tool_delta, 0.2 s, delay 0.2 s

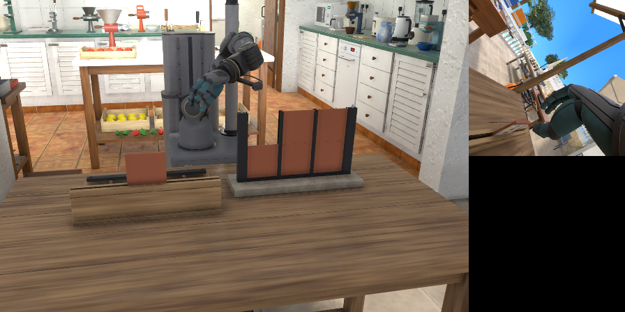R -89 277 1082, -50 83 -25, -46 -50 -74, 26, tips 12 20 104, 20 59 106, 5 58 105. Base. Camera 1339, 0 36 93, 100 -1 0

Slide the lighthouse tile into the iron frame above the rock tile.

R463567589501507466501t500499500i500500500m500501500 B500500500
